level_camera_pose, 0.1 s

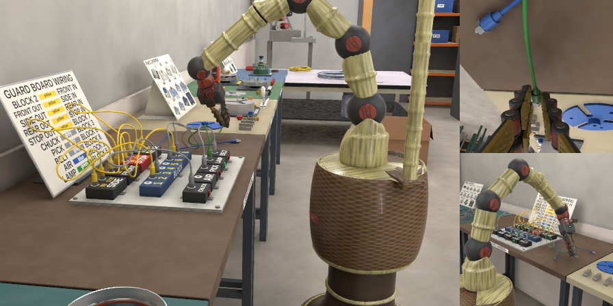R -22 395 1900, 30 78 55, -95 18 27, 12. Base. Camera 1322, 0 27 96, 100 -1 0
R495599725530578555405518527012 B500500500

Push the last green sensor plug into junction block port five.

R494587720522582553406504533000
